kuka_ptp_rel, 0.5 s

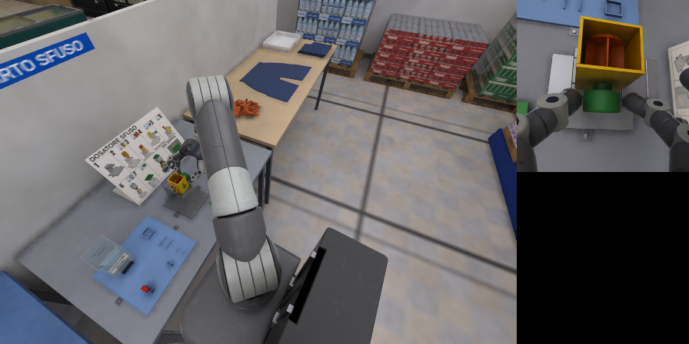R joints 43 55 4 82 8 85 -92, 564 -229 151, 7 66 -75, 98 8 17, 44, tips 0 -34 175, 30 86 178, 0 32 178, -30 89 178. Torso joints 851. Camera -21 92 908, 32 -53 -79, -85 -52 0

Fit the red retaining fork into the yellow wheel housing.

PTP_REL {A1 -0.50, A2 -4.28, A3 -0.34, A4 1.36, A5 -1.65, A6 2.07, A7 1.37}
GRIP(44.1)
SET_index({index_x 0.0, index_y -2.8, index_z 0.2})
SET_ring({ring_x 0.0, ring_y -2.9, ring_z -0.2})
